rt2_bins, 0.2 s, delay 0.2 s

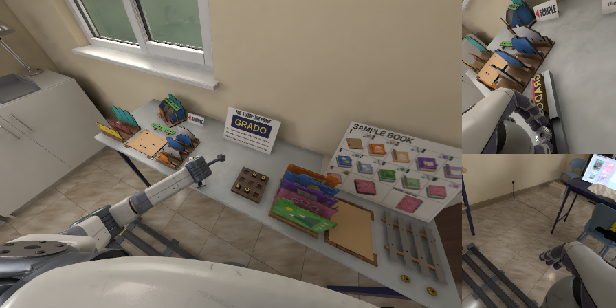R -47 -681 955, 1 -38 -92, -100 -2 0, 96, tips 15 -12 123, 21 106 124, 4 106 125, -13 107 122, -28 104 102. L 483 229 800, 0 0 -100, -73 -68 0, 21, tips 15 -28 124, 23 -64 125, 6 -65 125, -10 -40 66, -21 -39 59. Base. Head 10 50. Camera 126 13 1427, 63 11 -77, 17 -99 0

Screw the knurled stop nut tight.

0 128 128 128 128 128 128 0 128 128 128 128 128 128 128 128 128 128 128 128 128 128 128 128 127 128 127 128 49 244 127 126 128 128 129 128 128 129 128 128 128 126 129 127 127 128 128 128 128 128
